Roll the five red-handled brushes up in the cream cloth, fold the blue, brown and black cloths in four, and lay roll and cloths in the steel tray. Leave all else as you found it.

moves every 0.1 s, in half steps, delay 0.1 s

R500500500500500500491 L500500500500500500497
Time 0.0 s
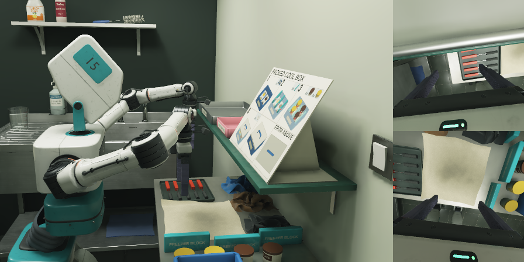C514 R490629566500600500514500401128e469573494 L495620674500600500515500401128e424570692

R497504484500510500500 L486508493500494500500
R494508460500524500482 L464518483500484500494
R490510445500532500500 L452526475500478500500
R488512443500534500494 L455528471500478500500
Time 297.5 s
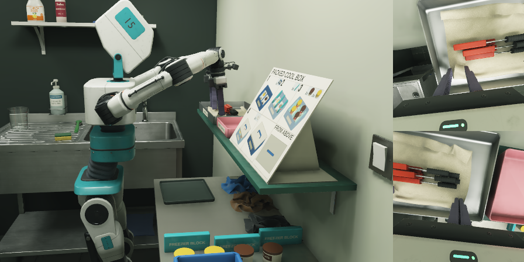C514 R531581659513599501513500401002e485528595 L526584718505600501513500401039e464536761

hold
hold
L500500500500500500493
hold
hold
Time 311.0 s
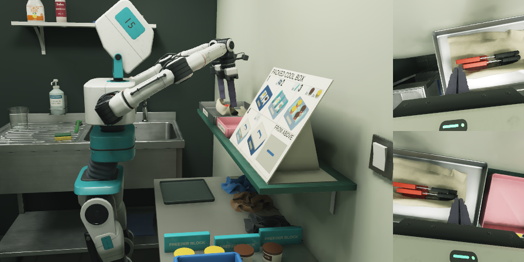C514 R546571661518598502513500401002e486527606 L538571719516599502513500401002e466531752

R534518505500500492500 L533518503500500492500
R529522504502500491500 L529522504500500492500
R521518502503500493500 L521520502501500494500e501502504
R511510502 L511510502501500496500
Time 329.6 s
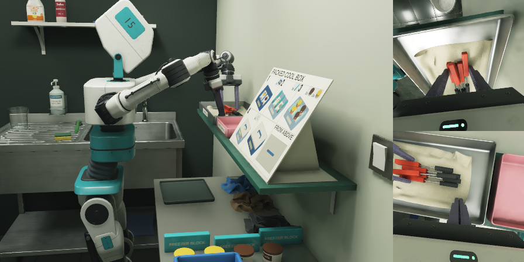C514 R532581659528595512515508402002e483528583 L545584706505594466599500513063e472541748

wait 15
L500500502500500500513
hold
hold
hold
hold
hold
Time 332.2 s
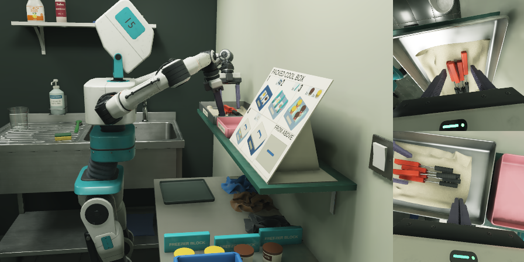C514 R532581659528595512515508402002e483528583 L545581707508594467599497513076e471539748

L504474518500500492500
L507486525501500494500
L511496532501500496500
L516498538501500496497
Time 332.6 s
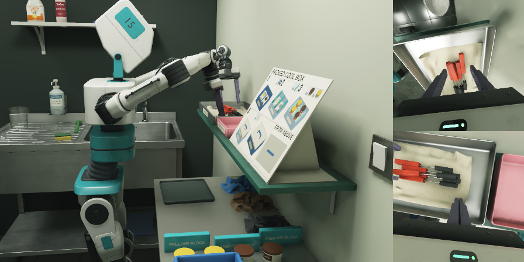C514 R532581659528595512515508402002e483528583 L546576711513594467599491513073e469537751

L516498536501500496500
L512500526501500496497
L506500517
L502500508500500498497
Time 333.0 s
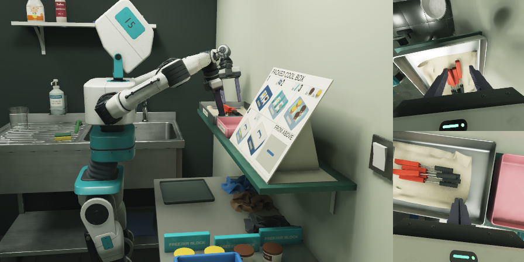C514 R532581659528595512515508402002e483528583 L549576718515593468598488513067e469538752

hold
L500500498500500500497
hold
L500500500500500500497
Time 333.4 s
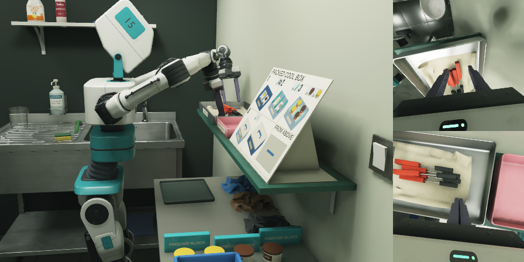C514 R532581659528595512515508402002e483528583 L549576718516593467598488513061e468538753

hold
L500500500500500500497
hold
L500500498500500500497
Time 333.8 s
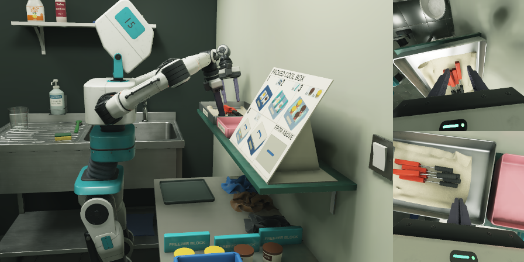C514 R532581659528595512515508402002e483528583 L549576718516593467598488513055e468538753

L500500500
L500500502500500500497
hold
L500500500500500500497
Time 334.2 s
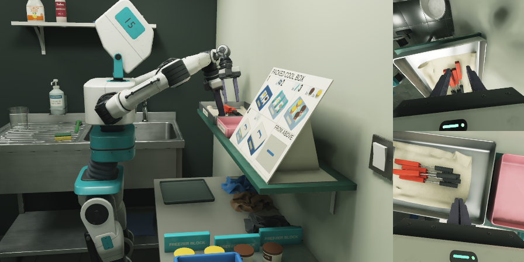C514 R532581659528595512515508402002e483528583 L549576718516593467598488513049e468538753

hold
L500500500500500500497
hold
L500500500500500500497
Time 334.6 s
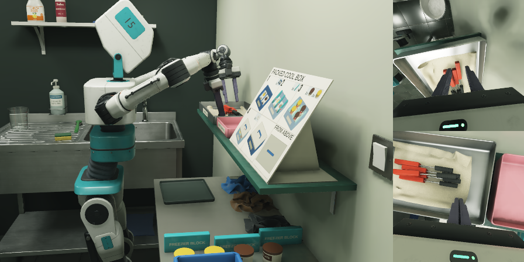C514 R532581659528595512515508402002e483528583 L549576718516593467598488513043e468538753

hold
L500500500500500500497
hold
L500500500500500500497
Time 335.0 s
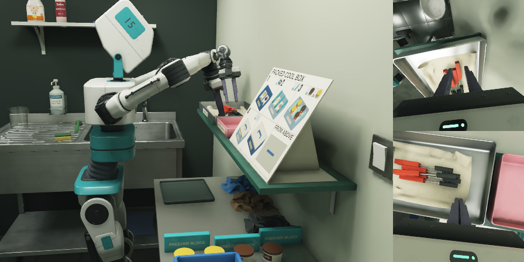C514 R532581659528595512515508402002e483528583 L549576718516593467598488513037e468538753

L500502500500500500494
L500504500
L500506502
L500508502
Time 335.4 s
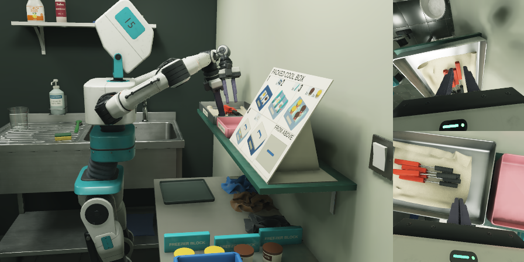C514 R532581659528595512515508402002e483528583 L549576719516593467598488513031e468538754

L500510502
L500512502
L500516502500500500497
L500520500
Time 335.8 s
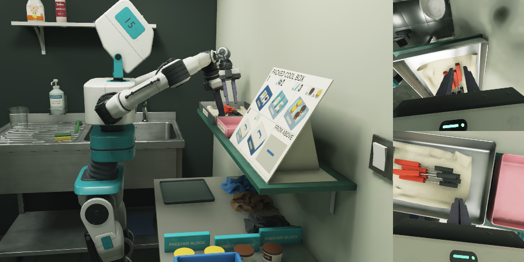C514 R532581659528595512515508402002e483528583 L549578719516593467598488513031e468539754

L502522500
L502522500
L500516502
hold
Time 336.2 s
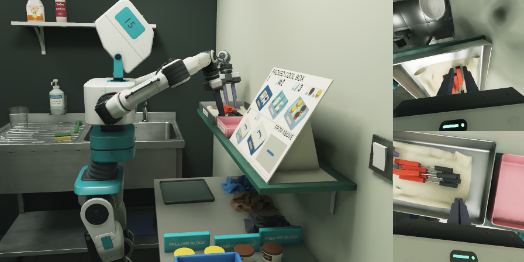C514 R532581659528595512515508402002e483528583 L549583719516593467598488513028e468541756

L500500500
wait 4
L500500500500500500493
hold
hold
hold
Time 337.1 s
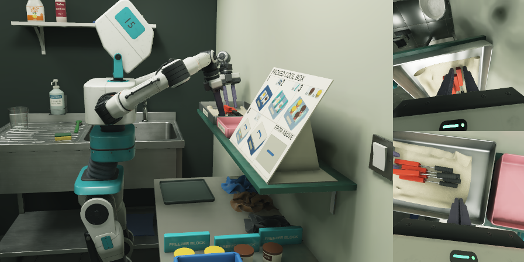C514 R532581659528595512515508402002e483528583 L549583719516593467598488513027e468541757

L500500500500500500493
hold
L500502500500500500494
hold
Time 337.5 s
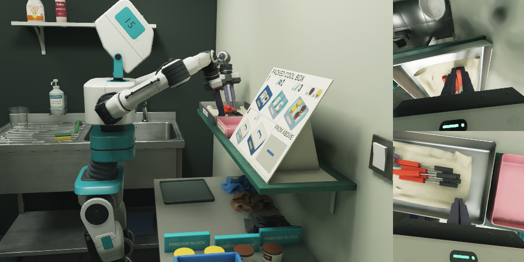C514 R532581659528595512515508402002e483528583 L549583719516593467598488513016e468541757

L500500500500500500494
hold
hold
L500492502500500502500
L500484502499500504500
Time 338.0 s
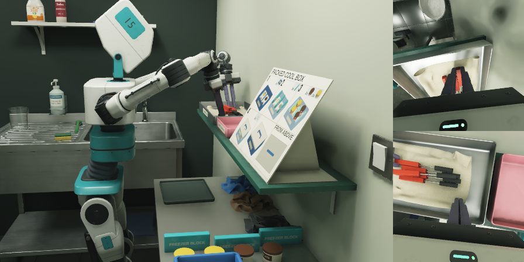C514 R532581659528595512515508402002e483528583 L549583719516593467598488513015e468541757

L500480502499500506500
L498484502499500506500
L496490501
L494494499499500504500
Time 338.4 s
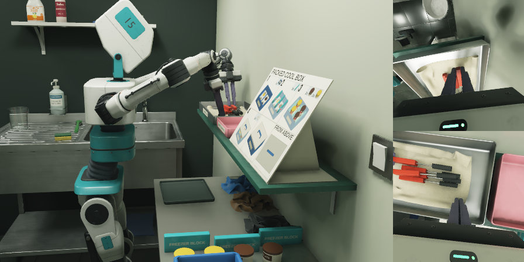C514 R532581659528595512515508402002e483528583 L549580719512594467599492513015e470540751

L494496501
L494498499501500504500
L490500500
L487500499500500502500
